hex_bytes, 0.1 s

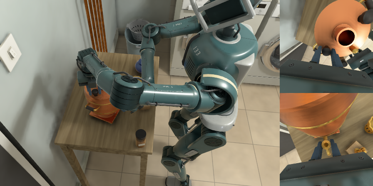R -56 965 673, -50 84 22, 40 0 92, 27. L -188 830 660, 0 100 0, 98 0 18, 31. Base. Camera 1074, 1 79 62, 100 -2 0

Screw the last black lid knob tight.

800800800800800800CA6800800800800800800C19800800800
